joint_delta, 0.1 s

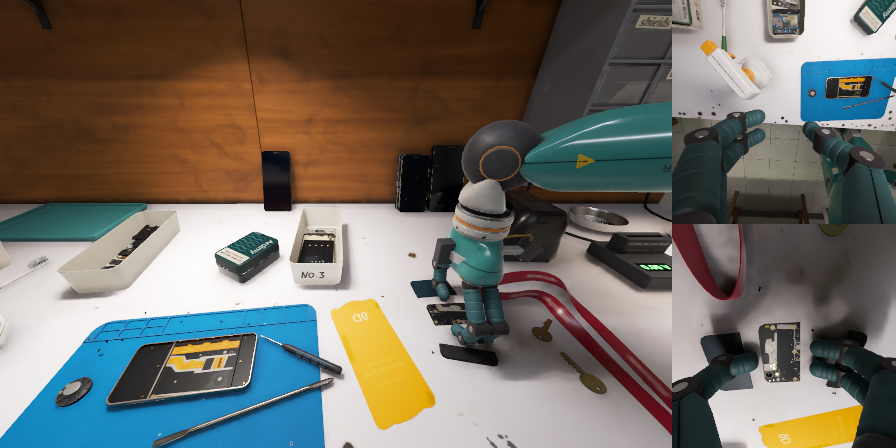R joints 64 48 -67 94 -112 80 55, 458 -177 750, -1 -1 -100, -100 -6 1, 48, tips 0 -33 129, 12 32 130, -12 32 130. L joints 78 102 -55 117 -73 91 -52, 372 385 1045, 0 0 -100, 1 -100 0, 39, tips 0 29 145, 12 -28 146, -12 -28 147. Torso joints 470. Base. Head -1 29. Camera 198 -1 1047, 88 -1 -48, -1 -100 0

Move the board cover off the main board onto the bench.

R500499500497501500498490t500508500i500491500m500491500 L500500500500500500500501t500499500i500499500m500501500 B500500500 E500499
